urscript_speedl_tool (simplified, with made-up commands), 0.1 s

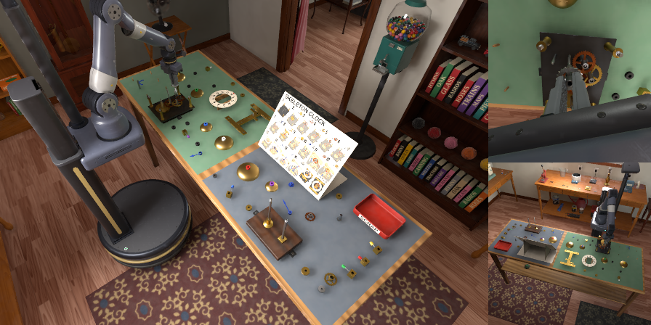R -382 945 1364, 0 100 -1, 86 0 -52, 11. Base. Camera 1099, 0 77 64, 100 1 0

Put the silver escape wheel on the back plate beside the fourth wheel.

speedl(in_tool([0.003, 0.000, 0.027, 0.00, 0.00, 0.00]), a=5)
rq_move(239)
set_base([0.000, 0.000, 0.00])
